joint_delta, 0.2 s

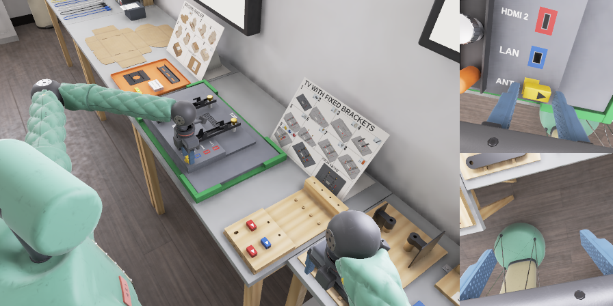R joints 103 68 -79 134 -71 103 -112, 519 -293 289, 0 0 -100, 0 -100 0, 110. L joints 69 82 -71 130 86 -90 48, 545 428 77, 0 0 -100, 0 -100 0, 44. Torso joints 577. Camera 161 -462 1019, 39 61 -69, 84 -54 0

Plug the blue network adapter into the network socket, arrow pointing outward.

L513477515507514474528500
